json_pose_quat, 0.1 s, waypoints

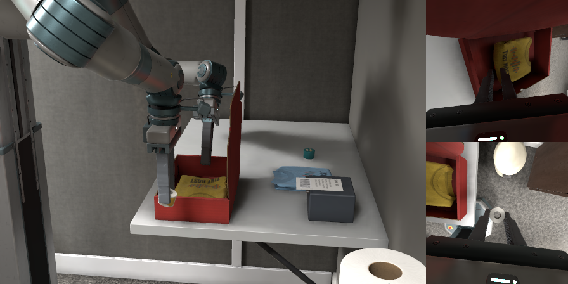R 400 -269 128, 0 0 -100, -1 -100 0, 35. L 435 85 71, 0 -52 -86, -1 -86 52, 18. Base. Camera 646 -1348 634, -12 94 -33, 99 13 0
{"right": {"position": [0.400, -0.269, 0.128], "rotation": [0.002, 1.000, -0.003, 0.000], "gripper": 0.035}, "left": {"position": [0.435, 0.085, 0.071], "rotation": [0.268, 0.963, -0.004, 0.002], "gripper": 0.018}, "base": [0.000, 0.000, 0.000]}

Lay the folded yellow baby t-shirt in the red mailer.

{"right": {"rotation": [0.001, 1.000, 0.001, 0.001], "gripper": 0.033}, "left": {"position": [0.435, 0.089, 0.109], "rotation": [0.212, 0.977, -0.003, -0.002]}}
